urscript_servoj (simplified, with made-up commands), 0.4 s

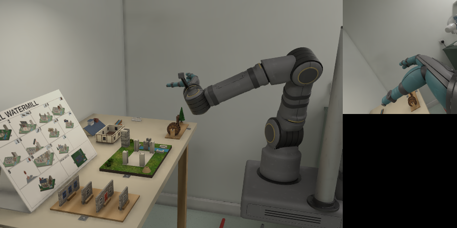R joints 62 -25 82 123 107 -78 17, 432 -30 324, 84 -53 -6, -51 -83 20, 81, tips 13 -10 103, 20 89 104, 5 90 105. Torso joints 506. Base. Camera 155 1111 566, 25 -92 -30, -97 -26 1
servoj([1.0781, -0.4327, 1.4361, 2.1553, 1.8703, -1.3699, 0.2978])
rq_move(0)
set_thumb([0.013, -0.010, 0.103])
set_index([0.020, 0.089, 0.104])
set_middle([0.005, 0.090, 0.105])
set_torso([0.506])
set_base([0.000, 0.000, 0.0000])

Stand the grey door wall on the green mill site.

servoj([1.0474, -0.2223, 1.4379, 2.0673, 1.3057, -0.8937, 0.4092])
